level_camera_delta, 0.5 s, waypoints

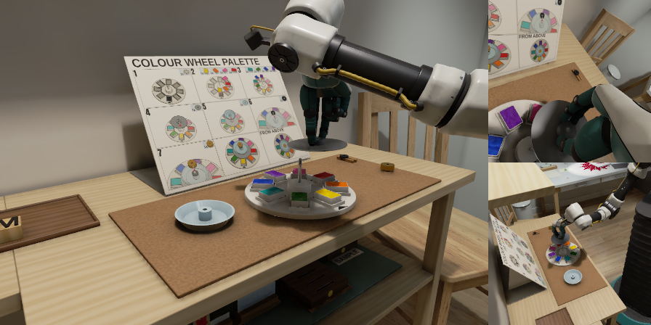R 130 137 620, 0 100 0, 45 0 90, 20, tips 15 30 124, 24 62 126, 6 67 125, -10 42 56, -22 42 51. Base. Camera 256, 0 29 96, 100 1 0

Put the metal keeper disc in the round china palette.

R470512483500500500485t501514496i498492498m500494498r499500500l500500500 B500500500
